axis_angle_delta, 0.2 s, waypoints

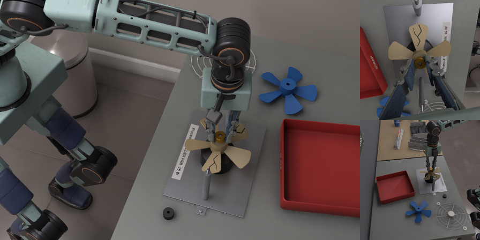R 598 114 118, 0 0 -100, -90 -43 0, 24. Base. Camera 822 -453 1018, -29 50 -82, 86 51 0

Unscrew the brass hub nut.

position: -0.1 0.0 0.0; rotation: 0.00 0.01 1.00 30.0; gripper: 1.5
base: 0.0 0.0 0.0
